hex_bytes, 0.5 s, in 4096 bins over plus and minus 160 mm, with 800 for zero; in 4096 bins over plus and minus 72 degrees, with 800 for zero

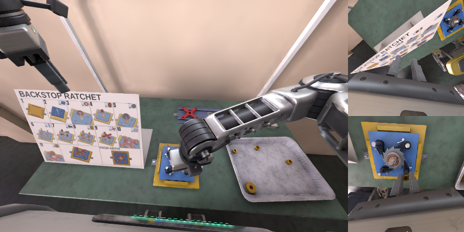R 46 419 120, 0 100 0, 98 0 21, 17. L -282 170 248, 0 100 0, 63 0 -78, 30. Base. Head 4 50. Camera 502, 0 77 64, 100 0 0

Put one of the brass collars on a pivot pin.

801806895800800800FEE800800800800800800BB1800800800800800
